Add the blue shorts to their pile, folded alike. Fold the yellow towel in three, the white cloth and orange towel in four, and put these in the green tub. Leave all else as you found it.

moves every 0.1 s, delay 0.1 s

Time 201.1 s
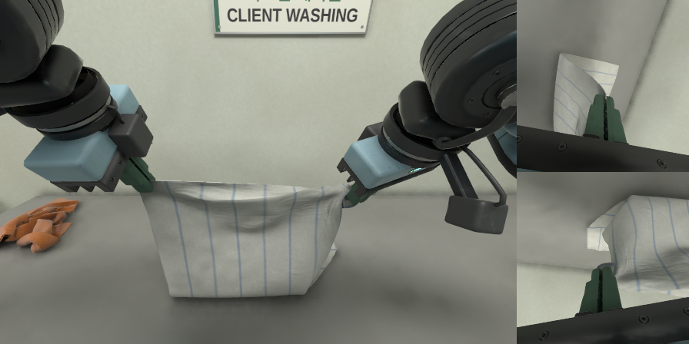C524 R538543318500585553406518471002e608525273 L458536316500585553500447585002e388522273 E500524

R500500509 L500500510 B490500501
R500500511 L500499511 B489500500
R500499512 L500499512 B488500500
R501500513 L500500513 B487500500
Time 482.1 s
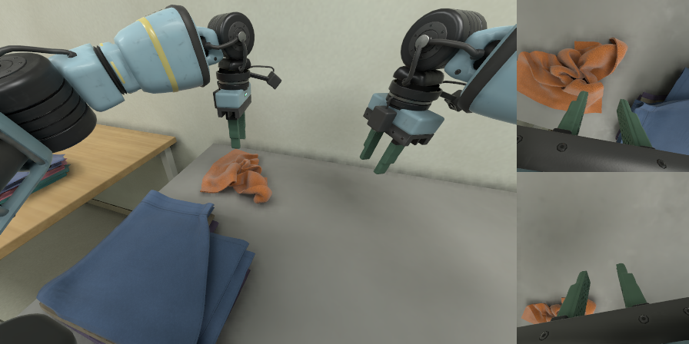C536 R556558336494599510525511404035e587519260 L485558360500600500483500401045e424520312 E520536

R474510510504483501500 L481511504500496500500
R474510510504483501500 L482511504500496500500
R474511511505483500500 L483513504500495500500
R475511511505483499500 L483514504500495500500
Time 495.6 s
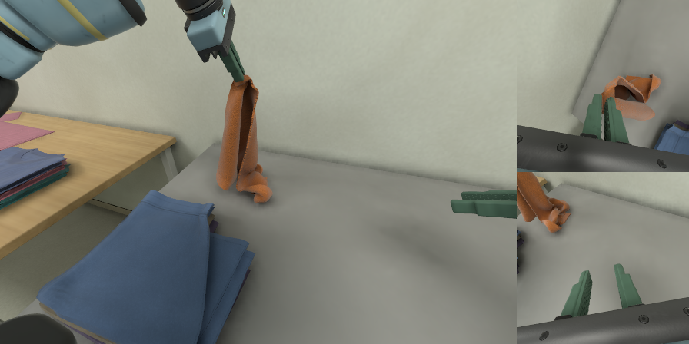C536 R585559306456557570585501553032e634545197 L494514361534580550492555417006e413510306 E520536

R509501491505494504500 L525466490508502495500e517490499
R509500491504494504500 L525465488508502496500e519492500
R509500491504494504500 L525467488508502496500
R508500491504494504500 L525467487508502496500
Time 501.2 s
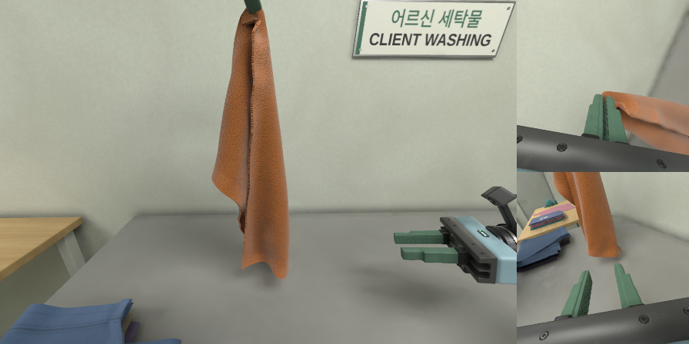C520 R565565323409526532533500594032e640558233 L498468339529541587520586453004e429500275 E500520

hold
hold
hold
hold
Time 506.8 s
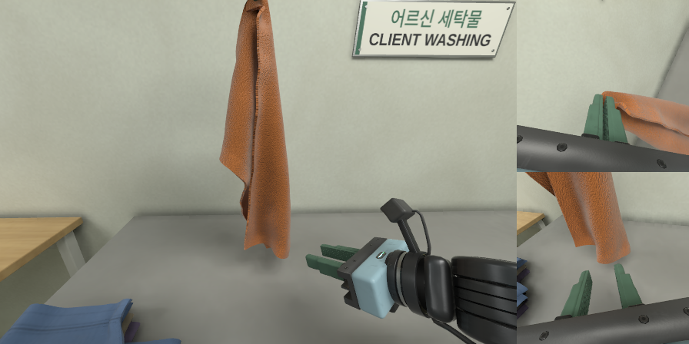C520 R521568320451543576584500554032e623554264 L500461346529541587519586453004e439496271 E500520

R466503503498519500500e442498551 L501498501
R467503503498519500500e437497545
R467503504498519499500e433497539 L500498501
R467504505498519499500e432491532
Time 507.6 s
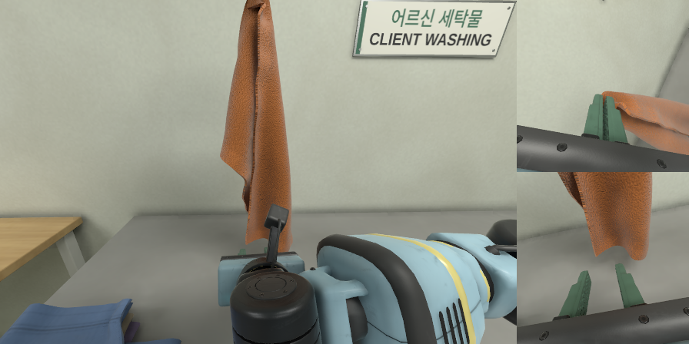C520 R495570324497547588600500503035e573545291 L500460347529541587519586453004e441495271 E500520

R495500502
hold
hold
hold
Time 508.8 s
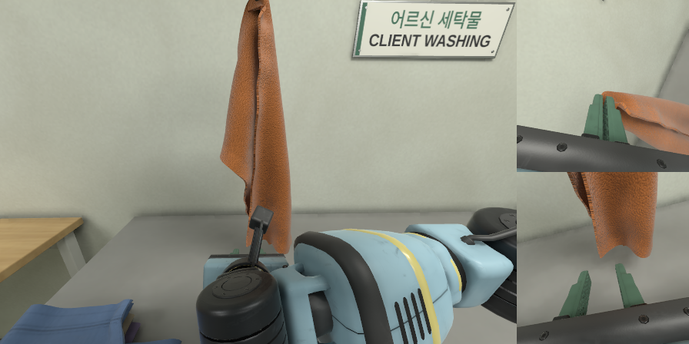C520 R494571324498547588600500502035e571543291 L500461347529541587519586453004e440495271 E500520

hold
hold
hold
hold
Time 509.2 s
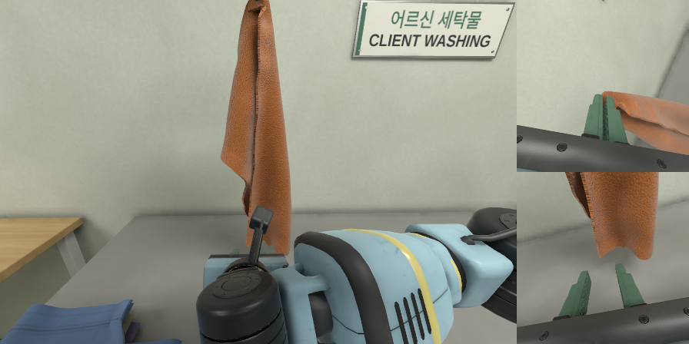C520 R494571324498547588600500502035e571543291 L500461347529541587519586453004e440495271 E500520

hold
hold
hold
hold
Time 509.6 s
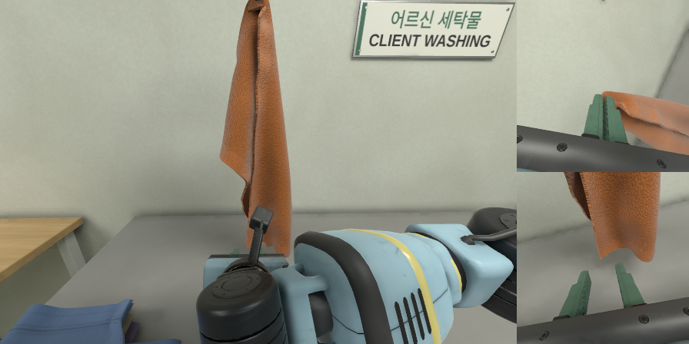C520 R494571324498547588600500502035e571543291 L500461347529541587519586453004e440495271 E500520

R501503506500504499503e494494500
R502507513500509499508e489488500
R502510520500513500500e481483499
R502512524500514500500e480483498
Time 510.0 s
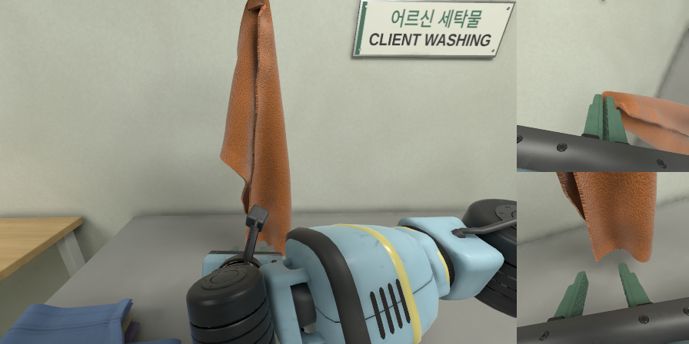C520 R495574331511547588599500488043e566538291 L500460347529541587519586453004e441495271 E500520

R503513526500510500500e484483497
R505514525500505500500e493490498
R505510520
R503507514
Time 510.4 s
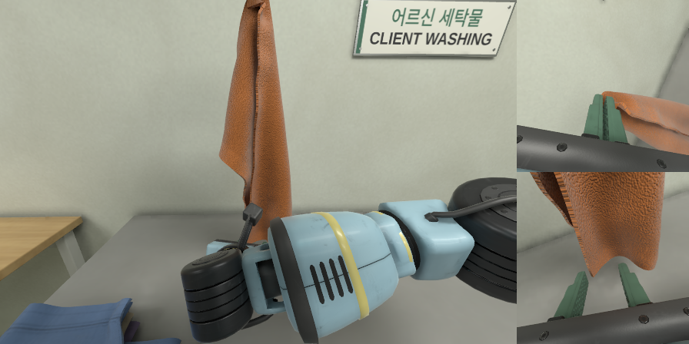C520 R497578340517547587598499481043e562533290 L500460347529541587519586453004e441495270 E500520

hold
R500502501
hold
R500500500
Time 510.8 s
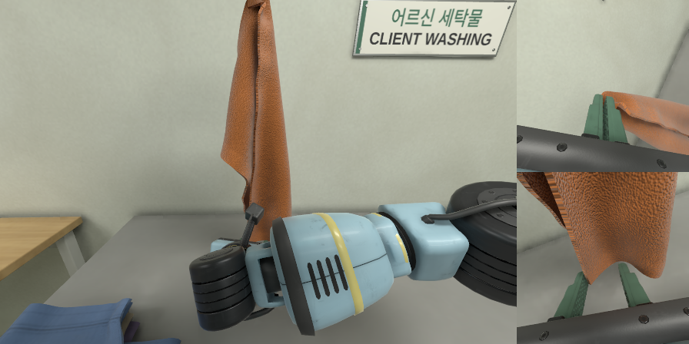C520 R497579341517547587598499481043e562534290 L500460347529541587519586453004e441495270 E500520

hold
hold
hold
hold
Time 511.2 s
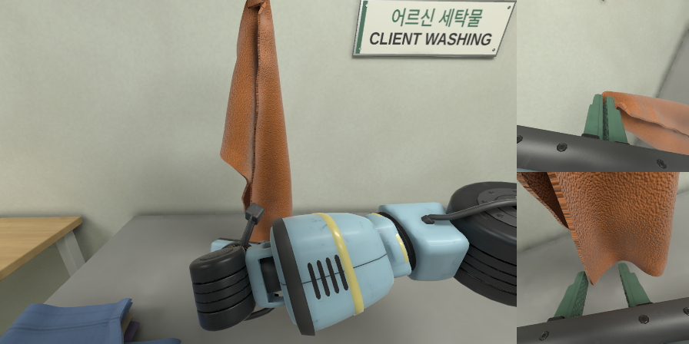C520 R497579341517547587598499481043e562534290 L500460347529541587519586453004e441495270 E500520

hold
hold
hold
hold
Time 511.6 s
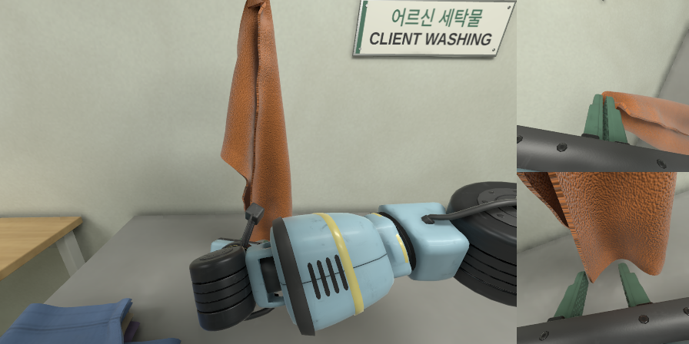C520 R497579341517547587598499481043e562534290 L500460347529541587519586453004e441495270 E500520

hold
hold
hold
hold
hold
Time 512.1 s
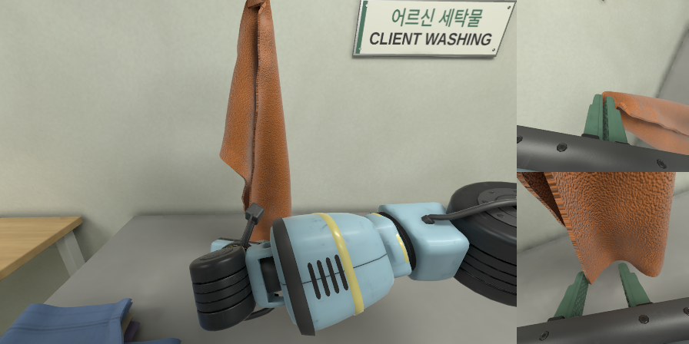C520 R497579341517547587598499481043e562534290 L500460347529541587519586453004e441495270 E500520

hold
hold
hold
hold
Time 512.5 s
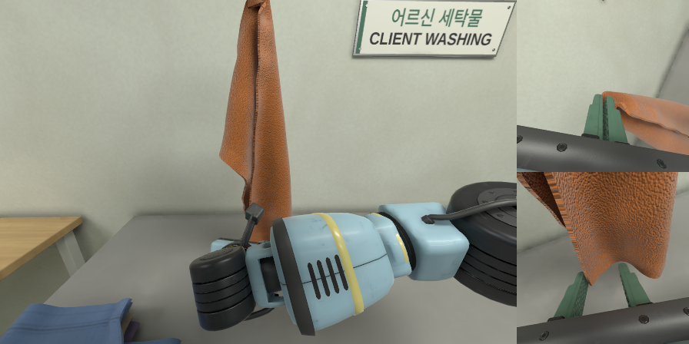C520 R497579341517547587598499481043e562534290 L500460347529541587519586453004e441495270 E500520

hold
R498500501500500500490
R497501502500500500479
R496501503
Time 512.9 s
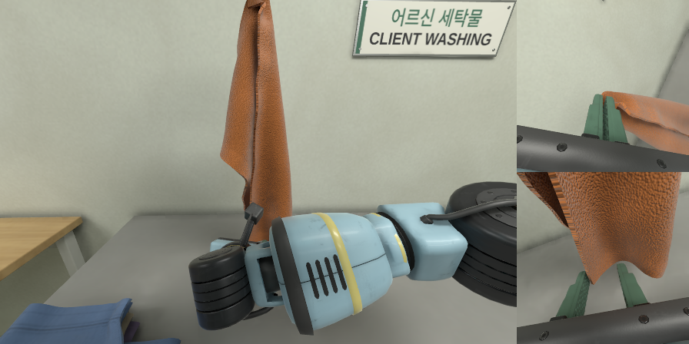C520 R496579342517547587598499481025e562535290 L500460347529541587519586453004e441495270 E500520

R496501503500500500486
R496501502
R496501502500500501495
R497501503500500501494
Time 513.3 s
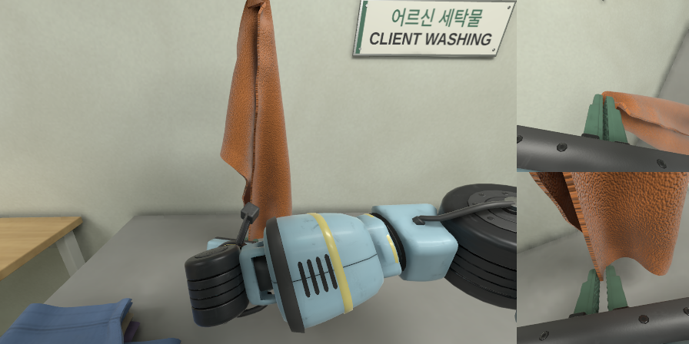C520 R495579343517547587598500481003e560535291 L500460347529541587519586453004e441495270 E500520

R497501502500500500500
R498500501
R499500500
hold
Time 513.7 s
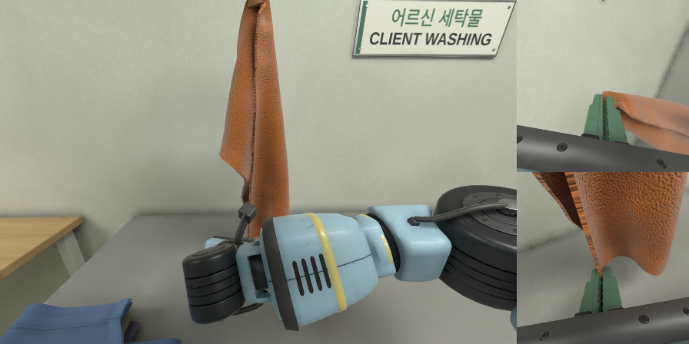C520 R494580343517547587598500481003e559536291 L500460347529541587519586453004e441495270 E500520

hold
hold
hold
hold
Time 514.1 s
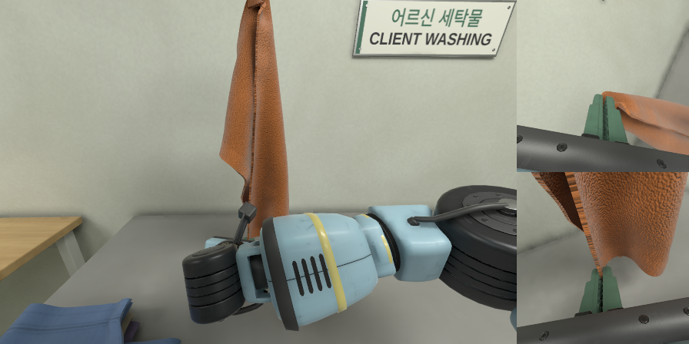C520 R494580343517547587598500481003e559536291 L500460347529541587519586453004e441495270 E500520

hold
hold
hold
hold
hold
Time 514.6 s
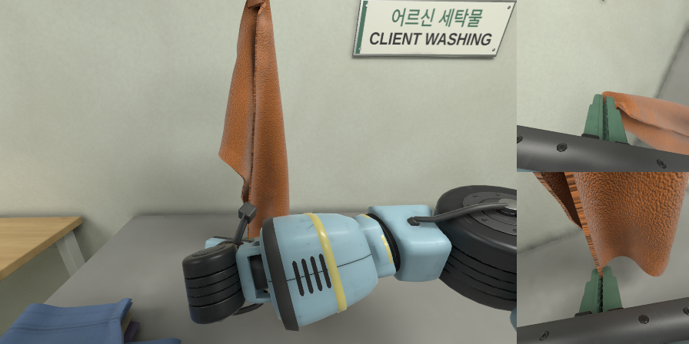C520 R494580343517547587598500481003e559536291 L500460347529541587519586453004e441495270 E500520

hold
hold
hold
hold
hold
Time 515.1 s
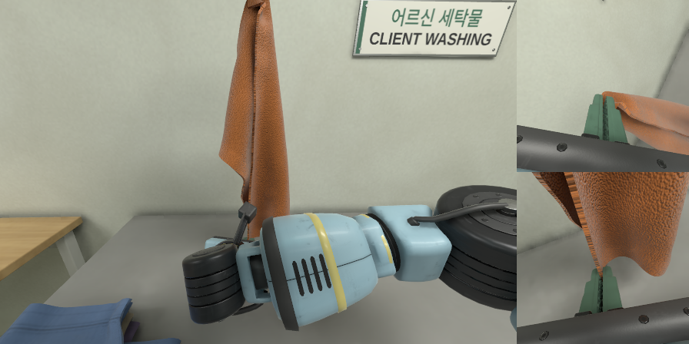C520 R494580343517547587598500481003e559536291 L500460347529541587519586453004e441495270 E500520

hold
hold
hold
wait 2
R508498501499497497500 L491501499
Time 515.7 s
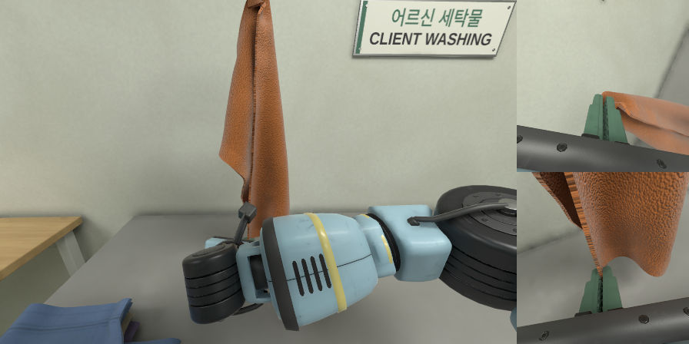C520 R494580343517547587598500481003e559536291 L500460347529541587519586453004e441495270 E500520

R518494501499495493500 L481503497500499501500
R527490502499492488500 L470505497499498503500
R532488502499490486500e531481493 L465507496499498504500
R535486503498490485500e535478490 L463510496499498504500
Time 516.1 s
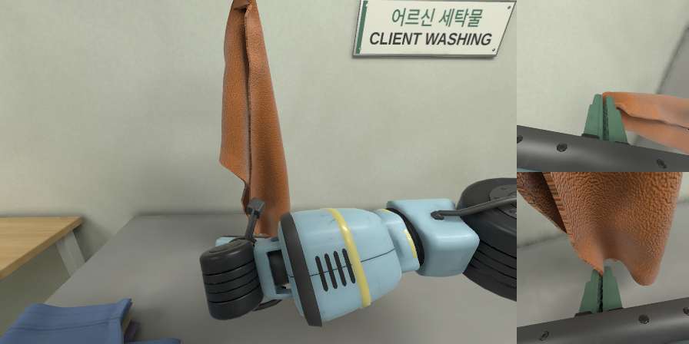C520 R502577344515546587599487490003e570530289 L491461346526542587518586453003e430497272 E500520

R534484503498490484500e534479488 L464511496498498503500
R533484502498489484500e535482486 L465513497498498503500
R532481502498489485500e533482484 L467512497499498504500
R531481501498490485500e532482482 L469513498499498504500
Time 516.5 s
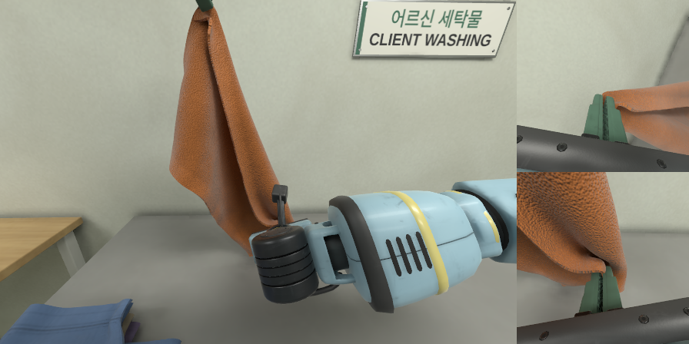C520 R517570345511546588593465506003e585522283 L476467344521545587515586452004e417501274 E500520

R529479501498490485500 L470514499499498504500
R529478501498489484500e533494482 L471516499499498504500
R529476501499489484500e537503483 L472518499499498504500
R529475501499490485500e535508484 L473521499498498504500
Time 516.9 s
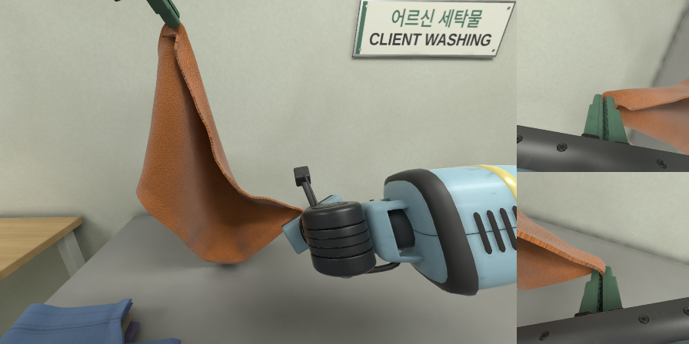C520 R530561345508546588581445522003e600519275 L463473344516547587512587451003e406506274 E500520

R527472501498490485500e531510485 L474522500498498504500
R525471501498490484500e527511486 L476523500499498503500
R522470501498490484500e521504486 L478524499499498503500
R518470501498489484500e515501488 L481525499499498504500
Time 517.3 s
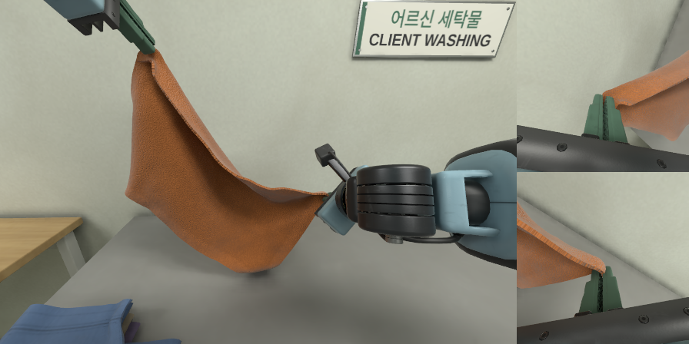C520 R542548346504548588560429536003e611522268 L451484344511549587509586450003e396513273 E500520

R514468500499489484500e512502491 L483525499499498504500
R513468500499489484500e508503494 L484526500498498504500
R512467500498490485500e505500495 L485527500498498504500
R510466500498490485500e502496496 L487529499499498504500
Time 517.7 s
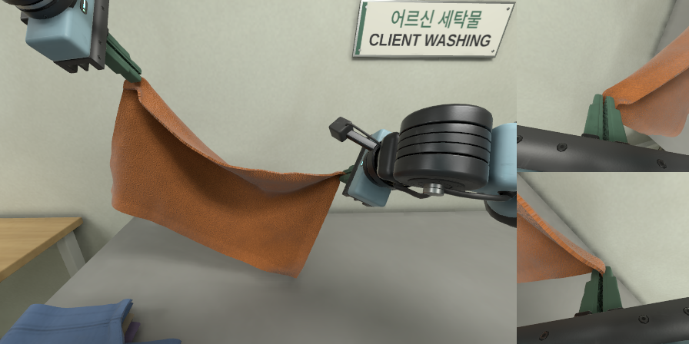C520 R548534346501550587535419546003e615523265 L444495344505551586505586449003e389519271 E500520

R508465500499489484500e500496498 L488529499499498504500
R507462499499489484500e497494500 L489530499498498504500
R506464499498490485500e494495503 L491531499498498503500
R503471499499492488500e493496504 L495525499499499503500
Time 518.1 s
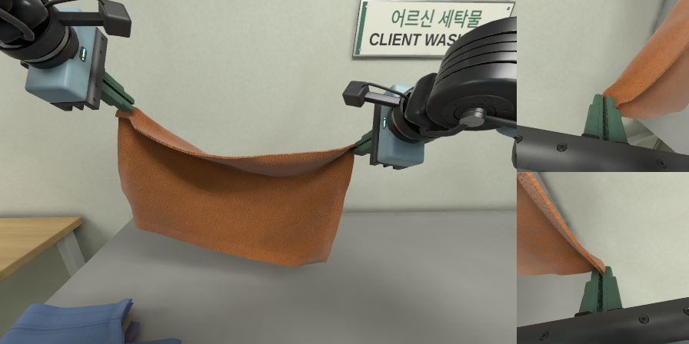C520 R550520345499552586512415551003e614520265 L440506343500552585502585448003e383526270 E500520

R502480500499494491500e494496503 L497518500499499502500
R501489500500497495500 L499509500
R500496500
hold
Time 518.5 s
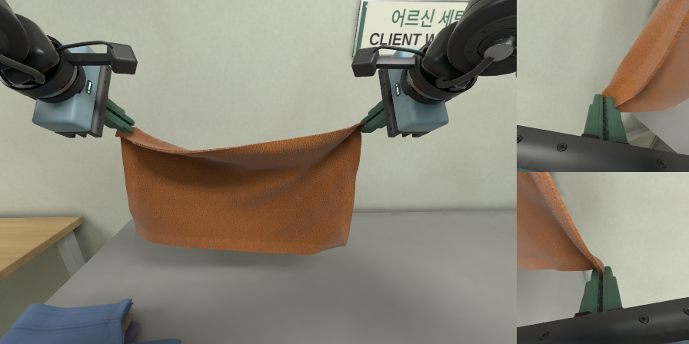C520 R551513345498553585499415553003e612519266 L439513343498553585501585447003e381528269 E500520

hold
L500499500
hold
hold
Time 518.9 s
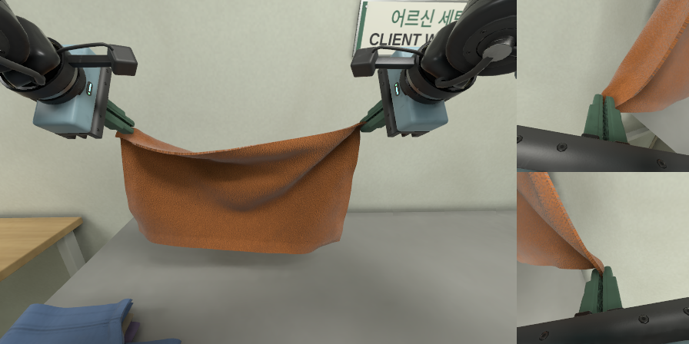C520 R551513345499553585499415553003e612519266 L438513343498553585501585447003e381528269 E500520

hold
hold
hold
hold
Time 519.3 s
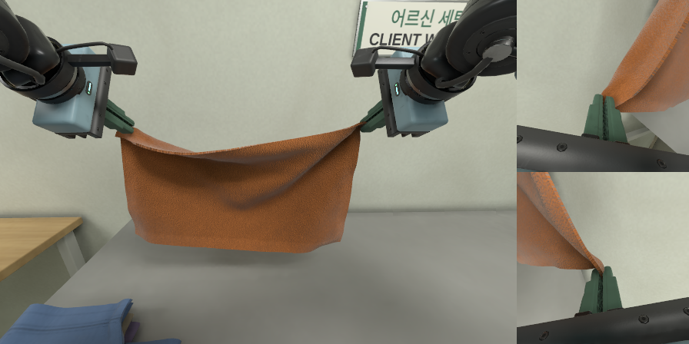C520 R551513345499553585499415553003e612519266 L439513343498553585501585447003e381528269 E500520

hold
hold
hold
R501501506 L499501506
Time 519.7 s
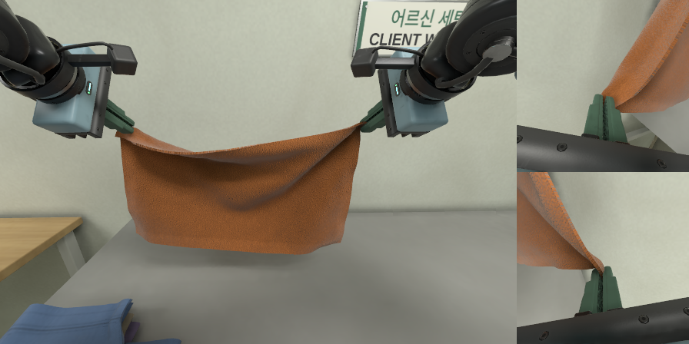C520 R551513345499553585499415553003e612519266 L439513343498553585501585447003e381528269 E500520

R502501513 L497501513
R503503520 L496502520
R503503523 L495502523
R502502520 L496503520
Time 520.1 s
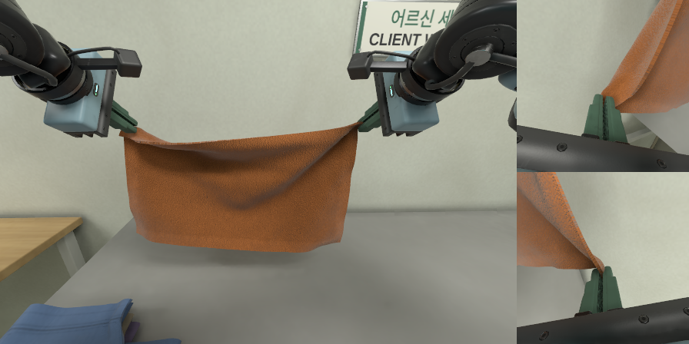C520 R552514351499553585499415553003e610520268 L437513349498553585502585447003e383529271 E500520

R502501514 L498502514
R501500507 L499501506501500501500
hold
hold
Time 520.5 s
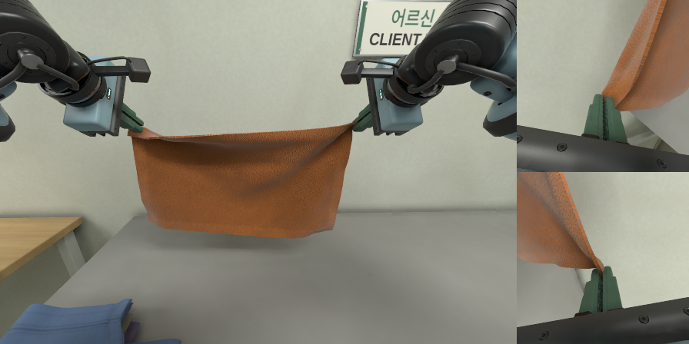C520 R553514357499553585499415553003e608521270 L437514354498553585501585447003e384529272 E500520

L499499500
hold
hold
hold
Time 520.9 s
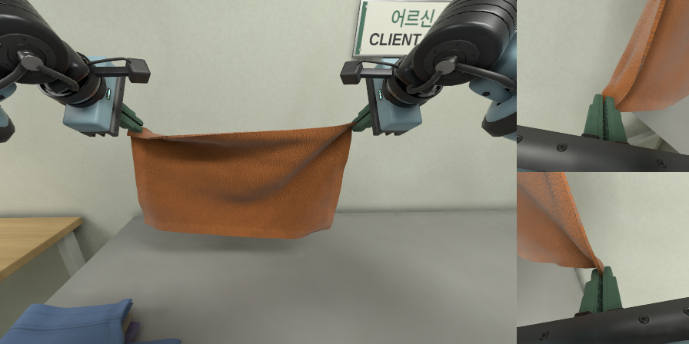C520 R552514357499553585499415553003e608521270 L436514354498553585501585447003e384529272 E500520

B500499500
B499497500
B498493500
B496488501
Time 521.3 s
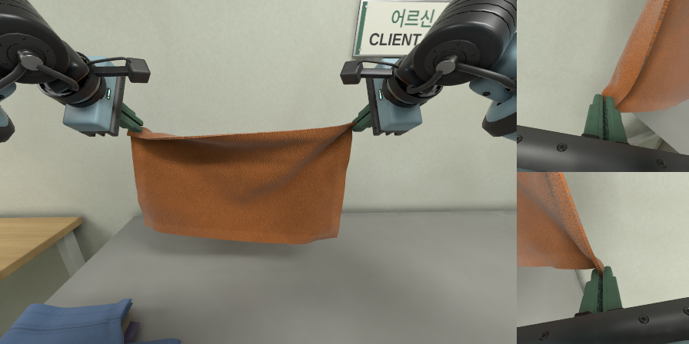C520 R552514357499553585499415553003e609521269 L436514354498553585501585447003e385529272 E500520

B495484501
B494480501
B494477502
B493473502
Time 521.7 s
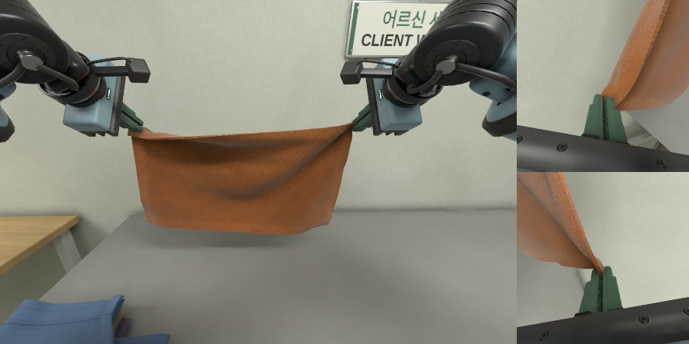C520 R552514357499553585499415553003e609521270 L436514354498553585501585447003e384529272 E500520

L501500500 B491471502
B490468502
B490466502
B490464502
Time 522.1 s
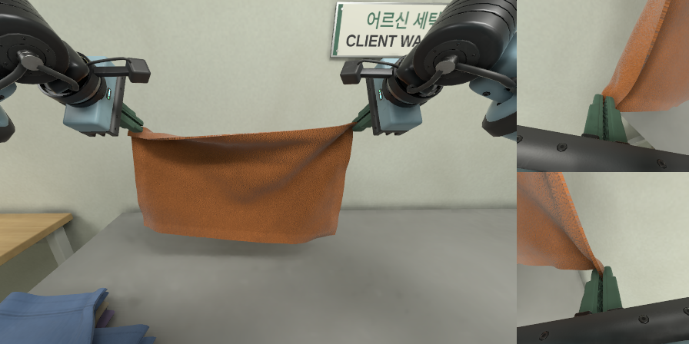C520 R552514357499553585499415553003e610521269 L436514354498553585501585447003e386529272 E500520

B489463502
B489462503
B489461503
B489462502
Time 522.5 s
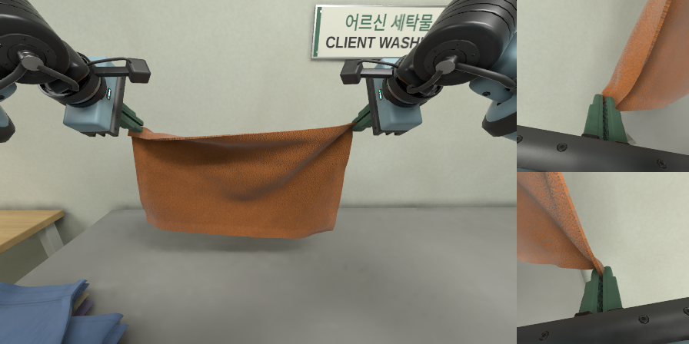C520 R552514357499553585499415553003e611521269 L436514354498553585501585447003e386529272 E500520

B489462502
B489463502
B489465503
R500500500 B490466502
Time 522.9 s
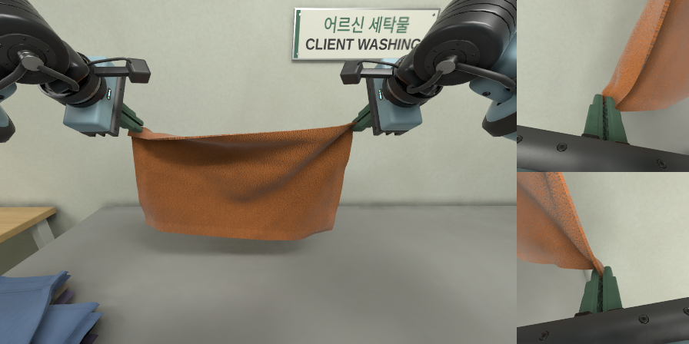C520 R552514357499553585499415553003e608521270 L436514354498553585501585447003e384529272 E500520

B491468502
B492471502
B492474502
B493477501
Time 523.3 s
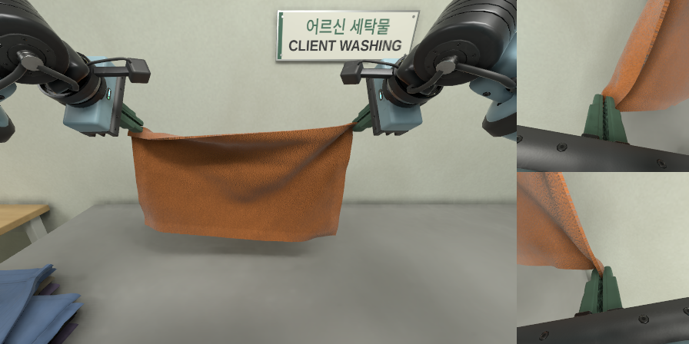C520 R553514357498553585499415553003e610521269 L436514354498553585501585447003e385529272 E500520

B494481501
B496485501
B497489501
B498493501
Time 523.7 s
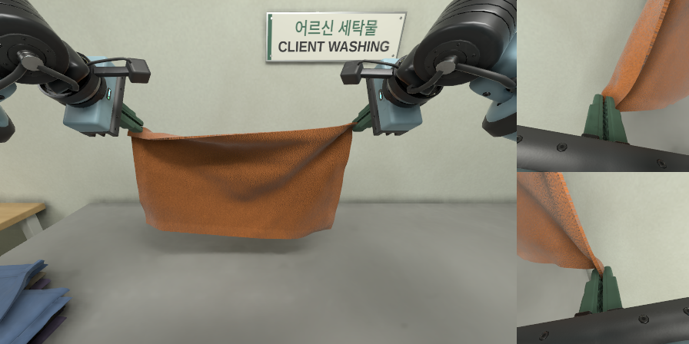C520 R553514357498553585499415553003e609521270 L436514354498553585501585447003e384529272 E500520

hold
hold
hold
hold
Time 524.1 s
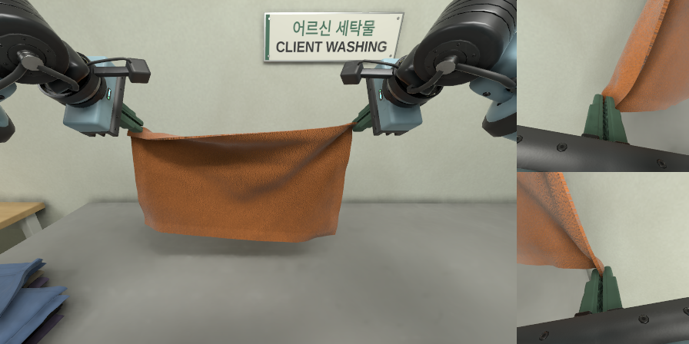C520 R553514357499553585499415553003e609521270 L436514354498553585501585447003e384529272 E500520

hold
hold
hold
hold
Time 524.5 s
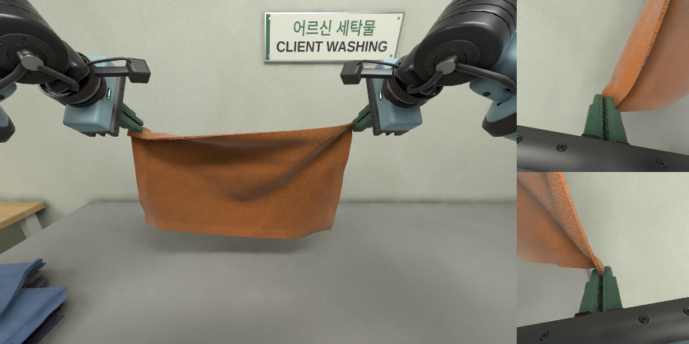C520 R553514357499553585499415553003e609521270 L436514354498553585501585447003e384529272 E500520

hold
hold
hold
hold
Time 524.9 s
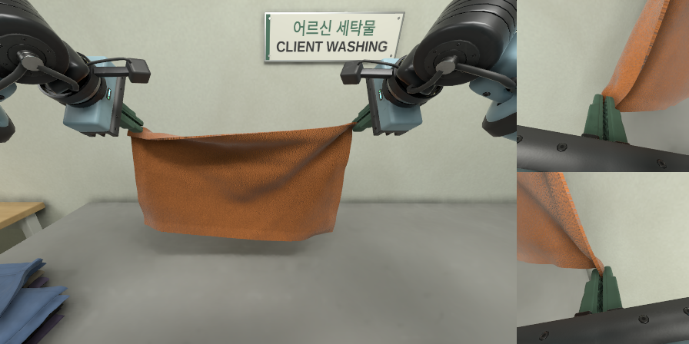C520 R553514357499553585499415553003e609521270 L436514354498553585501585447003e384529272 E500520

hold
hold
hold
hold
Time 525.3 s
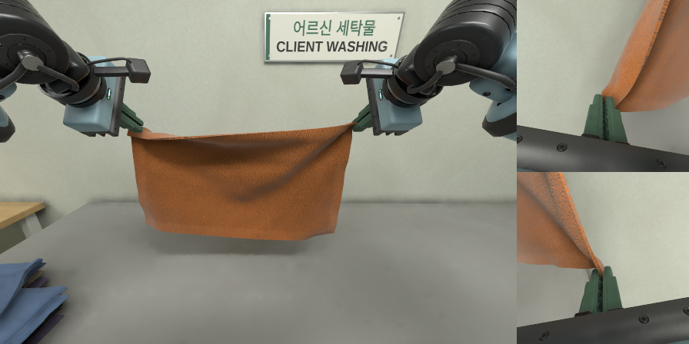C520 R553514357499553585499415553003e609521270 L436514354498553585501585447003e384529272 E500520

hold
hold
hold
hold
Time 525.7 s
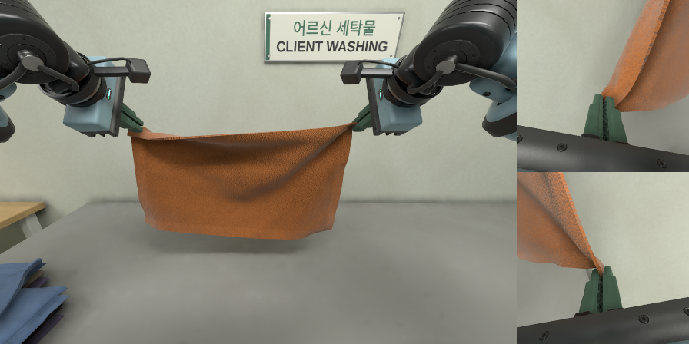C520 R553514357499553585499415553003e609521270 L436514354498553585501585447003e384529272 E500520

hold
hold
hold
hold
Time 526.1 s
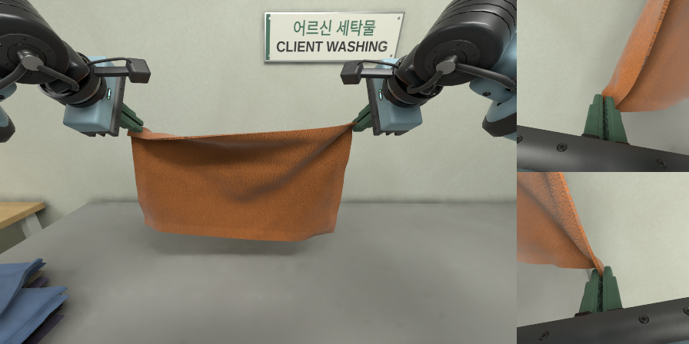C520 R553514357499553585499415553003e609521270 L436514354498553585501585447003e384529272 E500520

hold
hold
hold
hold
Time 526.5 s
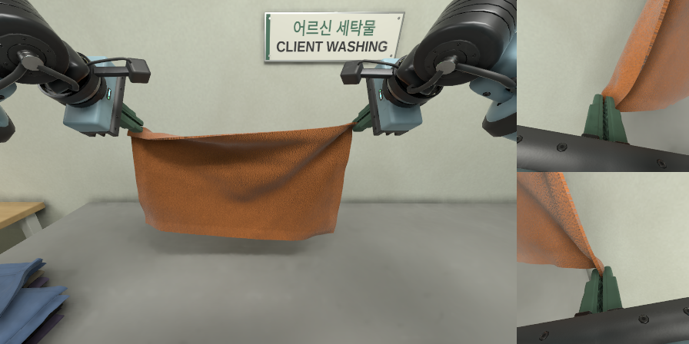C520 R553514357499553585499415553003e609521270 L436514354498553585501585447003e384529272 E500520

hold
hold
hold
hold
